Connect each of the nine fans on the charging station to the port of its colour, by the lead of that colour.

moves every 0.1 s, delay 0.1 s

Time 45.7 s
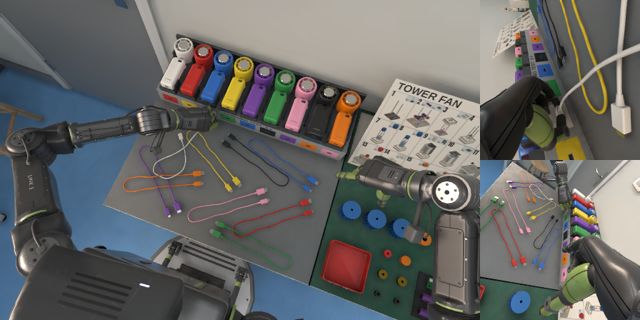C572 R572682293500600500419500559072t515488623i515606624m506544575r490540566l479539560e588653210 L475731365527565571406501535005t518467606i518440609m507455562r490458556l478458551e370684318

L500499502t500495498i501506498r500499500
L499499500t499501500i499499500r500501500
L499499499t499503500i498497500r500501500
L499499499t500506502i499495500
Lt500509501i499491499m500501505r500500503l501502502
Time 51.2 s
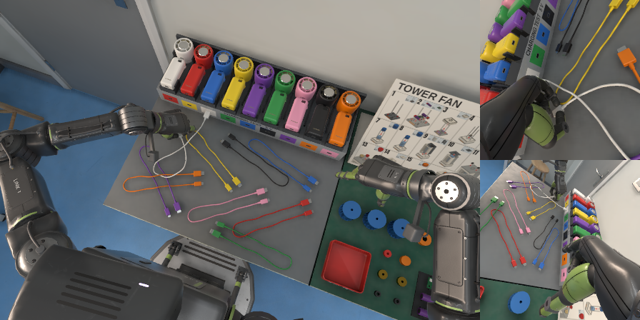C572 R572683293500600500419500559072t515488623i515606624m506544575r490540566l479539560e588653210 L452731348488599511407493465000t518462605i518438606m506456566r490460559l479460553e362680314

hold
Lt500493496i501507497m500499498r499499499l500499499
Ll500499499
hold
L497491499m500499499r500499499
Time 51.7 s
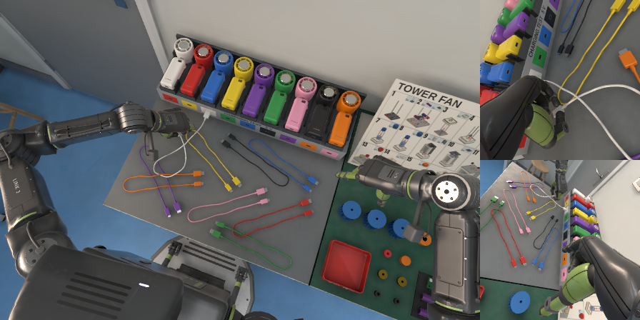C572 R572683293500600500419500559072t515488623i515606624m506544575r490540566l479539560e588653210 L452731348488599511407492465000t518462605i518438607m506455563r490459557l478459551e362680314

L494480499
L485480499499497499500
L474488498499494497500
L467495498499493495500e470489477
L464499499499493495500
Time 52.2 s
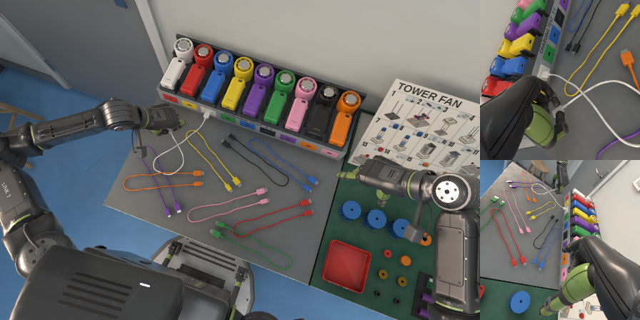C572 R572683293500600500419500559072t515488623i515606624m506544575r490540566l479539560e588653210 L442724347491599509409496459001t518462605i518438607m506455562r490458556l478459551e353675308

L467503499499493496500
L472510498499494497500
L481518499499496498500
L490525500
L496525500
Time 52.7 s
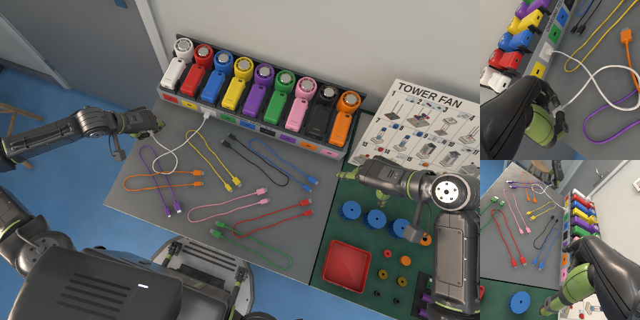C572 R572682293500600500419500559072t515488623i515606624m506544575r490540566l479539560e588653210 L430732347496600507413500451001t518462605i518438607m506455562r490458556l478459551e344674298

L499521499t500493497r500499500
L500513499t500497499i500503499
Lt500501500i500499500r500501500
Lt500503500i500497500r500501500
Lt500504501i499496500
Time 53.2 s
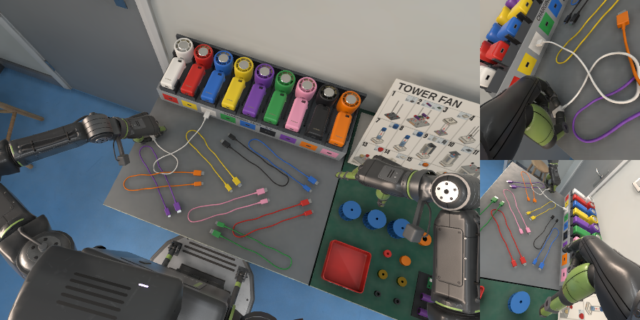C572 R572683293500600500419500559072t515488623i515606624m506544575r490540566l479539560e588653210 L430738347496600507413500451002t518463605i518437607m506455562r490458556l478459551e344675298

Lt500503500
Lt500504501i500499500m500500501r500500501l500500501
Lt500505501i500501500m500501505r500500503l500501503
Li500501501m500502507r500501504
Lt500503500m500502508r500501507l501502505
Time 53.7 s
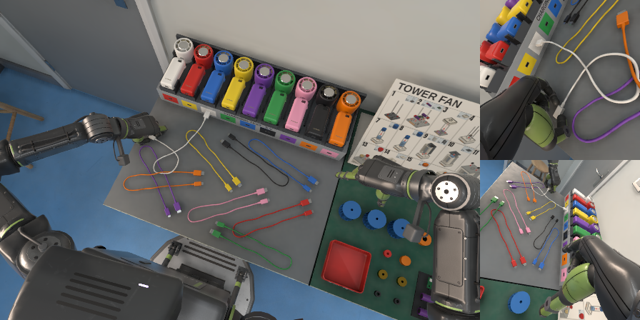C572 R572683293500600500419500559072t515488623i515606624m506544575r490540566l479539560e588653210 L430738347496600507413500451009t518470607i518435607m506456567r490459559l478460553e344675298

Lm500500506
L499495500m500500504r500501504l500500503
L499488500r500500502l500500502
L499483499r500500502l500500502
L500481499m500500501
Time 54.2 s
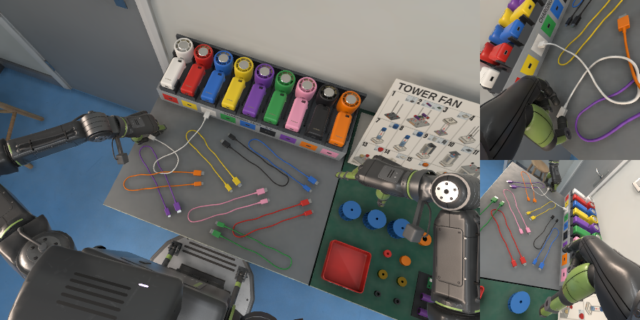C572 R572683293500600500419500559072t515488623i515606624m506544575r490540566l479539560e588653210 L430734347496600507413500451010t518471606i517435608m506457573r490460565l478461558e344674298

L500482499
L499484499
L499489500
hold
hold
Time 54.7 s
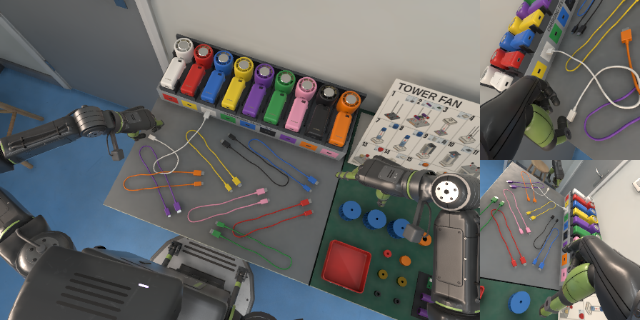C572 R572683293500600500419500559072t515488623i515606624m506544575r490540566l479539560e588653210 L430728347495600507413500451010t518471606i517435608m506457574r490460566l478461559e343673298

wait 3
L501499499
hold
hold
Rt500502501i500498501 L496487501500501499500t500503500i500498500
Rt500512501i500489501 L492474502500503499500t499506500i499494500
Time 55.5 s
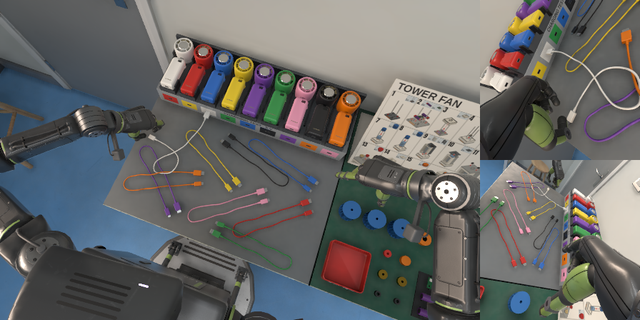C572 R572683293500600500419500559072t515488623i515605624m506544575r490540566l479539560e588653210 L430727347496600507413499451010t518471606i517435608m506457574r490460566l478461559e343672297

Ri500488501 L489459502499507499500t499510501i499490500
Rt500509501i500492501 L486447503498512500500t499508501
Rt500514501i500487502m500500498r500500498l500500499 L484439505498517499500t499505500l500500501
Rt500498499i500498500m500500499r500500499 L481438505497520499500
Rt500500499r499500500 L478443506496523499500e508490512
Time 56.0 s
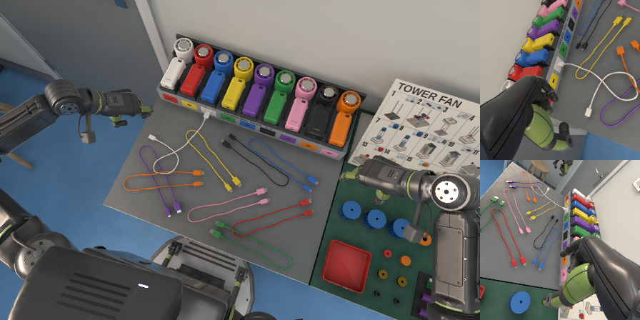C572 R572682293500600500419500559046t515505626i515588627m506544574r490540565l479539559e588653210 L423701349499600505404500470026t516482607i516425608m506457574r490460566l478461559e342667297

R498499499500501499500m500500501r500500501 L477452507496525500500e511490517
R490501500502507498500t500498500i500504500 L480469506497521500500
R481504501504513496500t500498500 L485484504498516500500
R471505502506519493500t500498500 L491493501499508500500
R464507503507524491500
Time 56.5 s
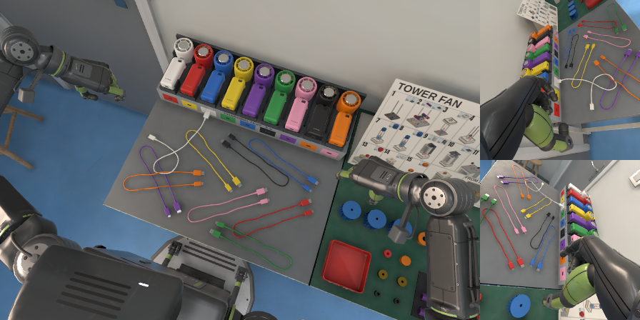C572 R567684294505600503429501570053t515500625i515594626m506544574r490540566l479539559e588655204 L413683352501600501400501507026t516482607i516424608m506457574r490460566l478461560e347664303

R462509504508526490500t500513501i500487501m500500499r500500499
R464511506507527490500t500503500i500497500m501500500r499500500 L500500500
R465514508506527490500t501518500i501483500m500500499r500500499l500500499
R466516509504527489500t500496499i500504499m500500501r500500501l500500501e499477542
R467517510503527489500t500494499i500506499l500500501e491469563
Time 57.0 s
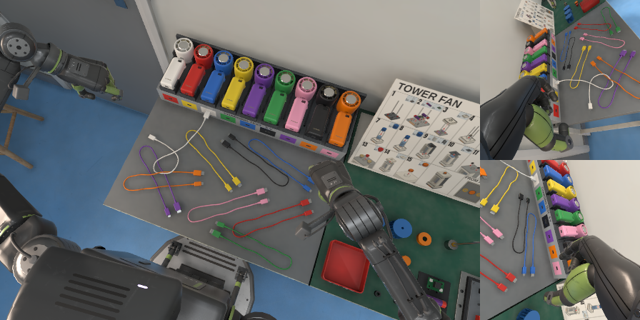C572 R548691297528596507471502596036t516512625i516581626m506544574r490540565l479539559e588650213 L412683352501600500400501507026t516482607i516424608m506457574r490460566l478461560e347664303

R468518512503527488500i499510499
R468521513501528488500
R467523514500528488500
R466525515498527489500e441493589
R464527515497526489500e429493578
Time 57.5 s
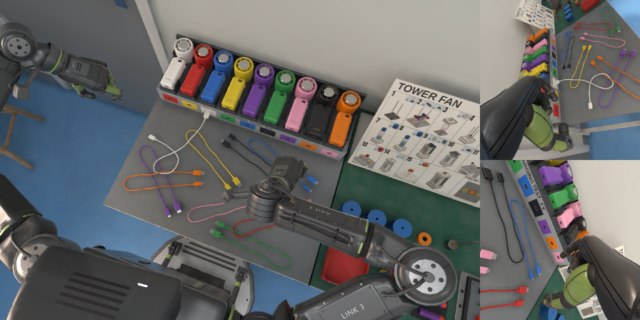C572 R533701303548587491517501599050t515502624i515591625m506544575r490540566l478539560e574639252 L412683352500600500400500507026t516482607i516424608m506457574r490460566l478461560e347664303

R463529516496526488500e419496567
R462530518495526489500e419508554
R462530519494525491500
R464529519494523492500e440545532
R472524515495518494500e452538520
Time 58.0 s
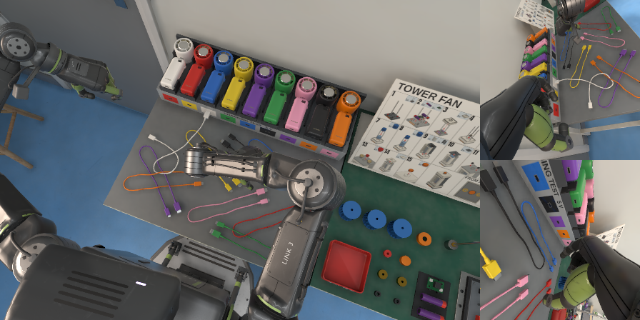C572 R510718313552572455566500575050t515502624i515591625m506544575r490540566l478539560e528649289 L412683352501600500400501507026t516482607i516424608m506457574r490460566l478461560e347664303

R481516510497513496500e463522510
R491507504e478510505
Re493501501
R501499499501500500500
hold
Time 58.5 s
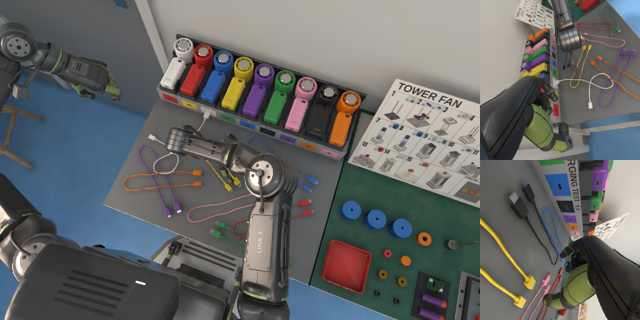C572 R503725316547568444577499564050t515502624i515591625m506544575r490540566l478539560e518654291 L412683352501600500400501507026t516482607i516424608m506457574r490460566l478461560e347664303

hold
hold
R500499499
hold
R501499499 L501498498
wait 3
R502508496502500495500
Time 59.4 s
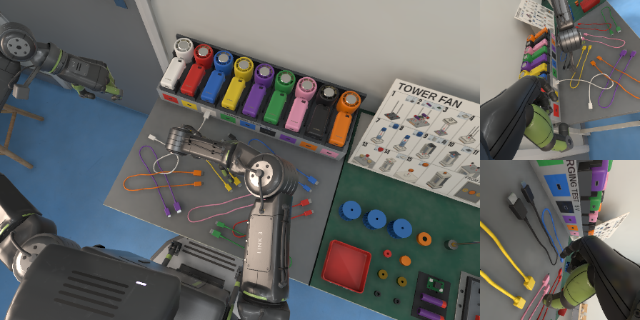C572 R503725316548568444577498563050t515502624i515591625m506544575r490540566l478539560e517654291 L412683352501600500400501507026t516482607i516424608m506457574r490460566l478461560e347664303

R503518494503500490500e480511503
R502520496503500491500
R500516497502500495500
R495509492501500498500
R489503488e488500500
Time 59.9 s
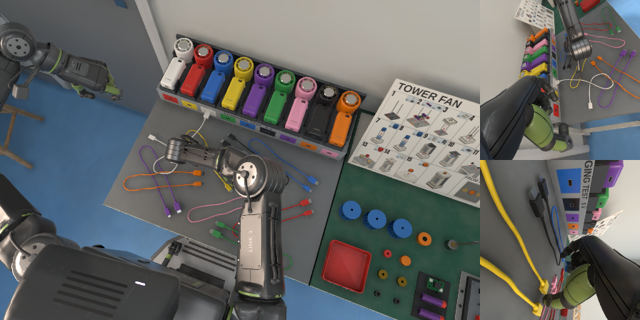C572 R503733315555564446576487563050t515502624i515591625m506544575r490540567l478539560e511660292 L412683352501600500400501507026t516482607i516424608m506457574r490460566l478461560e347664303

R485501487e485498500
R486499488t502500499i500497496e487499500
R492494492t503507493i501488483e492496500
R499491497499501501500t502511484i501488483e500492499 L501499499
R503494500497501504500t501510484i501491488e508498500
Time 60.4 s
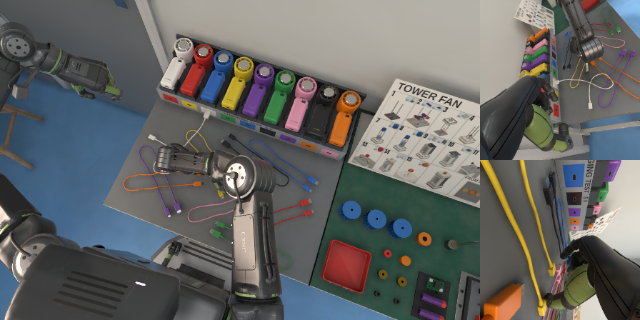C572 R497732310555564446576487563038t516509620i516580615m506544575r490540566l478539560e507657292 L412683352501600500400501507026t516482607i516424608m506457574r490460566l478461560e347664303

R505500501495500507500t500509489i501490496e513505501
R505503501494500507500t501510496i501493499e516508500
R504503501495500507500t501506499i501495500e515509500
R503502500497500504500i500497500
R501500499
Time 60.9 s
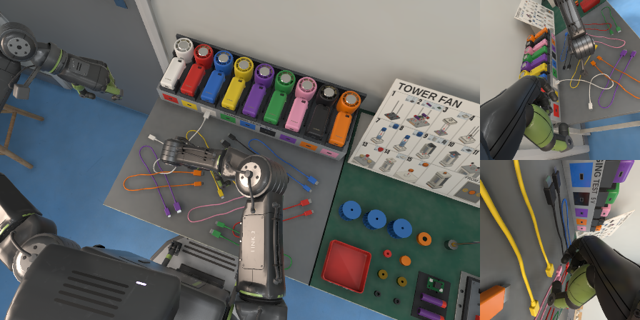C572 R499733310548564440577501563019t517523607i517570608m506544575r490540567l478539560e514660292 L412683352501600500400501507026t516482607i516424608m506457574r490460566l478461560e347664303

hold
Rt500502500
R501500499t500505498i501495498m500500498r500500498l501500499
R501506498500499500500t500501499i501498499m500500499r500500499
R500511497500498500500t500506498i501494498m500500498r500500498l500501498e501512500
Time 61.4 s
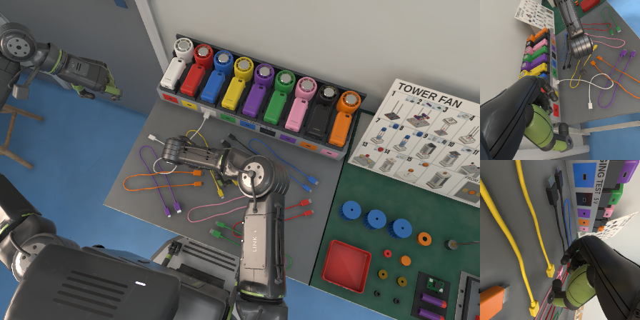C572 R499733310548564440577502563013t517526606i518566607m506544574r490540566l479539559e514661292 L412683352501600500400501507026t516482607i516424608m506457574r490460566l478461560e347664303

R500511497t500500501i499502501m500500501r500500501l500500501e500514500
R501509497l500500501e499509500
Re499505500
Rt501503501i500497502
R501503499500500501500i500497502
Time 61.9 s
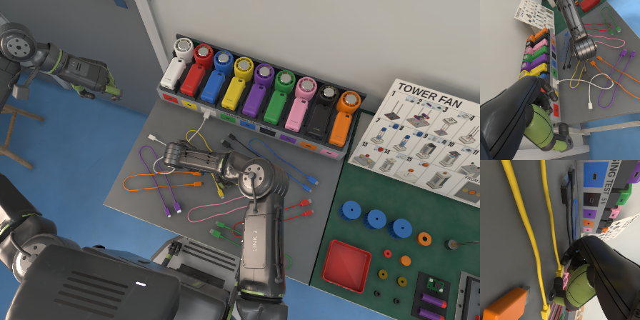C572 R499737310549564441576501565012t517528606i518565606m506544574r490540566l479539560e514665292 L412683352501600500400501507026t516482607i516424608m506457574r490460566l478461560e347664303

Rt501504501
Rt501504500i500496501
Ri500496501
Rt501503500
Ri501495500
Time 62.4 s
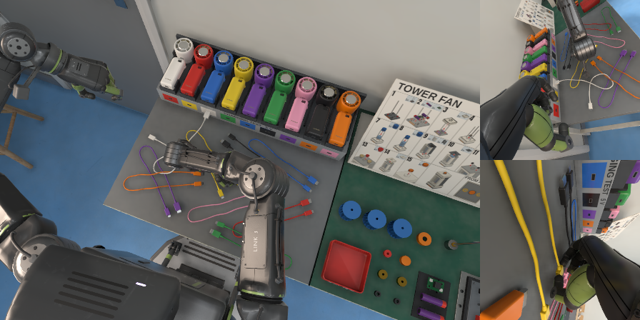C572 R499737310549565441576501564006t517532606i518562607m506544574r490540566l479539560e515665292 L412683352501600500400501507026t516482607i516424608m506457574r490460566l478461560e347664303

Rt501501499i500497499m500500499r500500499
Rt501504497i501494497m500500497r500500497l500500497
Rt502507496i502491496l501500497
R499502497m500500497r500500497
R499494497t501507497m500500497r500500497l501501497
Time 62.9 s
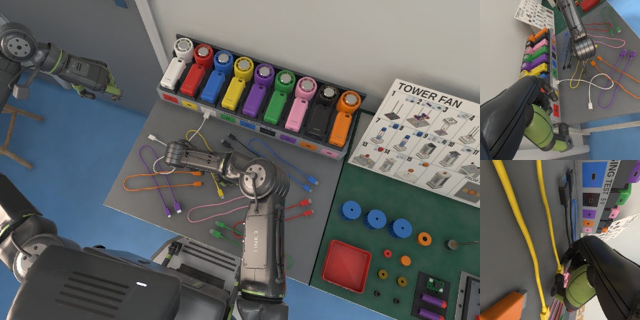C572 R499737310549564441577501564004t517533605i518562606m506544571r490540563l479539557e515665292 L412683352501600500400501507026t516482607i516424608m506457574r490460566l478461560e347664303

R499486497m500500497r500500497e498486500
R500480498t501507497i501493497m500500497r500500497l500500498e497481500
R500480498t500504499i500496499m500500497r500500497l500500498e499482499
R501488499t500503499m500500497l500500498
R501496499m500500497r500501498l500501498
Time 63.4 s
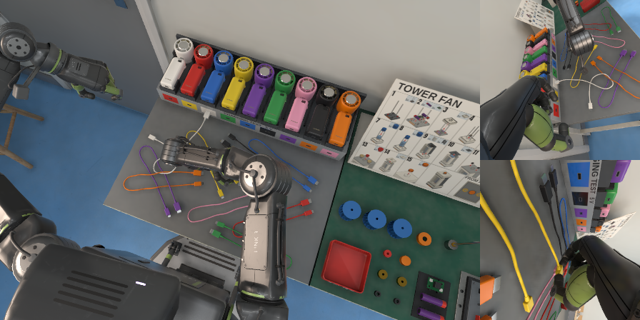C572 R499730310549564441576502565004t517533606i518561608m506544566r490540559l479540553e515657292 L412683352501600500400501507026t516482607i516424608m506457574r490460566l478461560e347664303

Rm500501498
R500499499m500501498l500501499
R499497499t501504498r499501499
R496489503t501505498i501495498l500501499e492492500
R492481507500497500500t501506497i501494497r500501499e488485499
R487478513501488500500r500501499e488487499
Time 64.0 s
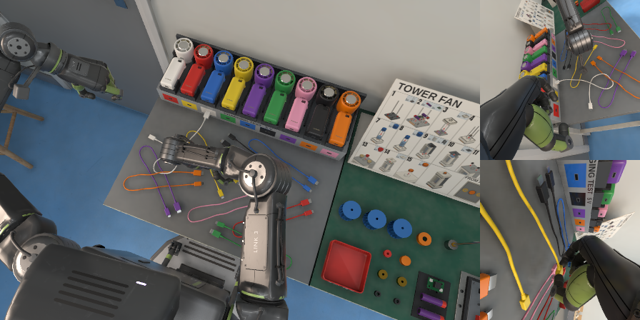C572 R498726311549564441576502565005t517533606i518561608m506545563r490541557l478542551e512654291 L412682352501600500400501507026t516482607i516424608m506457574r490460566l478461560e347664303

R482480517501479500500e491493499
R481484518501474499500e493499500
R483489516501472499500t500507497i501493497r500501499e500502500
R483492516501472500500t501508496i502492496e503507501
R483493517501472500500t501510496i502491496e507510501
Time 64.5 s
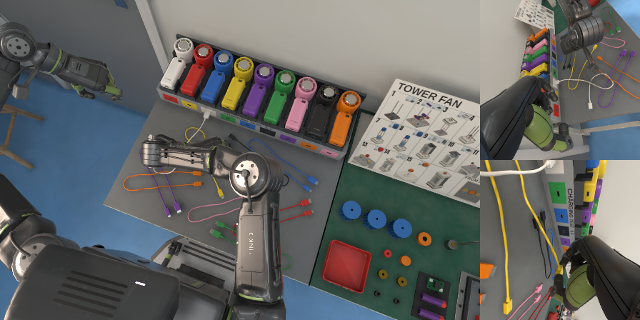C572 R489718322570564468541501591005t517533606i518561608m506545563r490543556l478542551e511653291 L412683352501600500400501507026t516482607i516424608m506457574r490460566l478461560e347664303

R484494517501472500500t501511495i502489495e511513501
R484495516501472501500t501512494i501488494e513516501
R483496516502472501500t501513494i502487493e516517500
R483498516502472500500t502514493m500500499e517518499
R484499517501472500500
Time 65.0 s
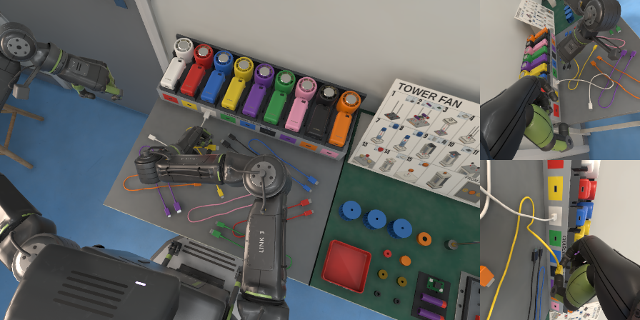C572 R479716333575565509489499599005t517533606i518560608m506545563r490543556l478542551e519662292 L412683352501600500400501507026t516482607i516424608m506457574r490460566l478461560e347664303

R484500517501472501500
R484501517501472501500
R484504516501472501500e527553492 Le499500500
R484505517501473501500e528561490
R488507518501473501500
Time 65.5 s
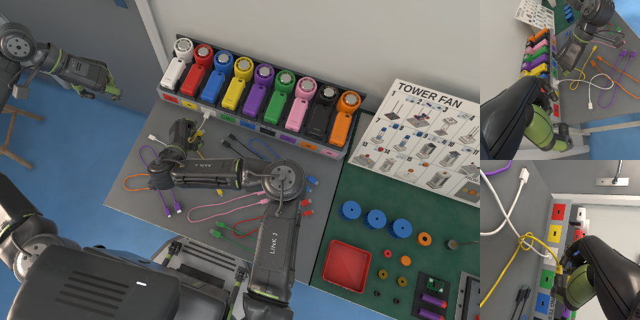C572 R468718344559566546440498580005t517533606i519560608m506545562r490543556l478542551e531675288 L412683352501600500400501507026t516482607i516424608m506457574r490460566l478461560e347664303

R484506518501471501500
R482510517501472501500
R482514517501474501500
R483519518500477501500
R487521514499486501500
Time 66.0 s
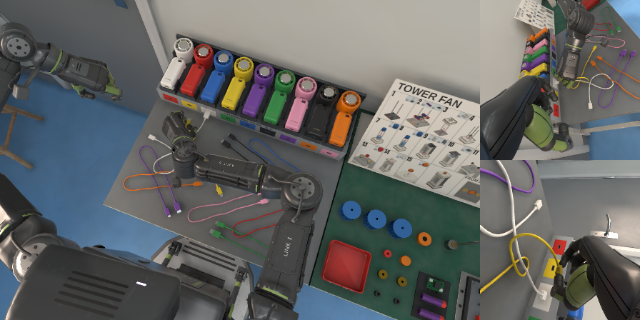C572 R457723355528565571408496540005t517533606i519560608m506545562r490543556l478542551e536677286 L412683352501600500400501507026t516482607i516424608m506457574r490460566l478461560e347664303

R492519508
R496511503500499501500t501511494i501489493
Rt501507497i501492496
Rt500506498i501494497
hold
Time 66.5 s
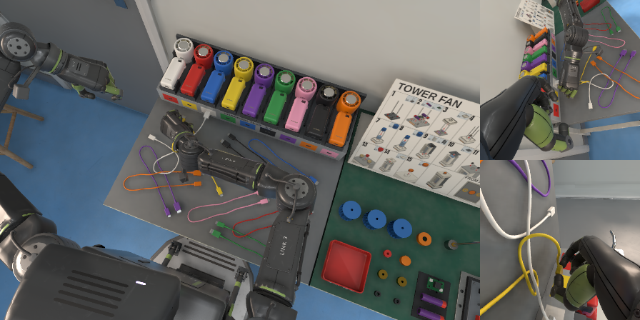C572 R453730359522565573405496532005t517533607i518560608m506545562r490543556l478542551e534680286 L412683352501600500400501507026t516482607i516424608m506457574r490460566l478461560e347664303

Rt501506497
hold
R502499504t501508497i501492496
R505499513502500500500t501508496e496497502
R507498519503500500500t501509496i502492495
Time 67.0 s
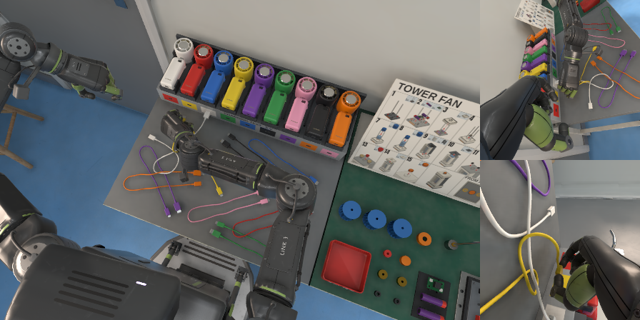C572 R454730361522565573405496532005t517532607i518560608m506545562r490543556l478542551e534679287 L412683352501600500400501507026t516482607i516424608m506457574r490460566l478461560e347664303

R508498519
R506498514
R503498506501500500500
hold
hold
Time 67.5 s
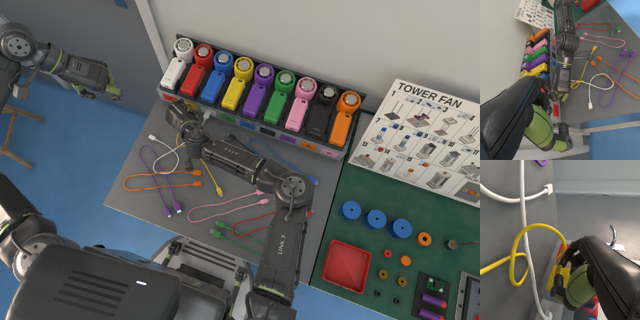C572 R456729369522563574405495532005t517533607i519560608m506545562r490543556l478542551e532679287 L412683352501600500400501507026t516482607i516424608m506457574r490460566l478461560e347664303

hold
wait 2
R501499500499500501500
R502500501498500501500
R501500502499500501500
hold
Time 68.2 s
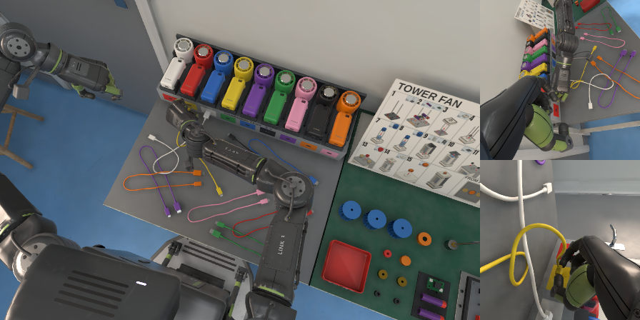C572 R457730369521565573405495532005t517532607i519560608m506545562r490543556l478542551e532678287 L412683352501600500400501507026t516482607i516424608m506457574r490460566l478461560e347664303

R501499500
hold
R501499500
R500499501
R501500501501500504500
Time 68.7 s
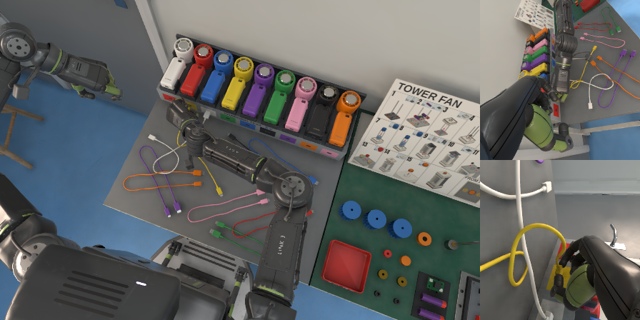C572 R457730370521565573405494532005t517532606i519560607m506545562r490543556l478542551e532678288 L412683352501600500400501507026t516482607i516424608m506457574r490460566l478461560e347664303

R503500500502500507500t501510496i501491496
R503500500501500501500t501512495i501489495
R503499500498500494500t501513494i502488494
R502498501497500491500t502515492i503486492
R501499501497500492500t502517491i503485491
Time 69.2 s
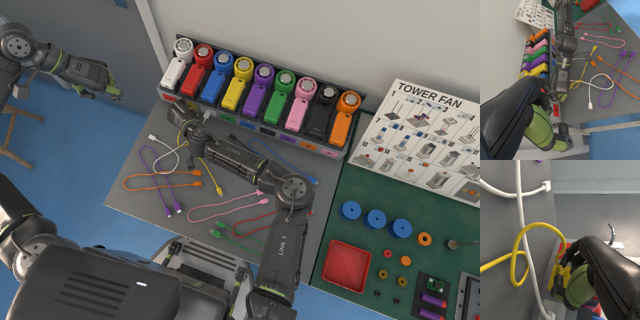C572 R457730370521565573405495532005t518533607i519560608m506545562r490543556l478542551e531677288 L412683352501600500400501507026t516482607i516424608m506457574r490460566l478461560e347664303

R500499501500500498500t502518490i502483490e495504501
R500499501502500505500e505517495
R502500501503501508500
R504499501503501506500t501519490
R503499501501500501500
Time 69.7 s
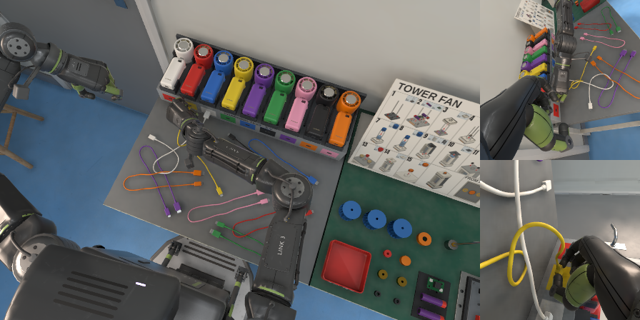C572 R457730370519565574406491532005t519532607i518560608m506545562r490543556l478542551e533682286 L412683352501600500400501507026t516482607i516424608m506457574r490460566l478461560e347664303

R503499501499500497500
R503499501499500497500
hold
hold
R501499499497500498500
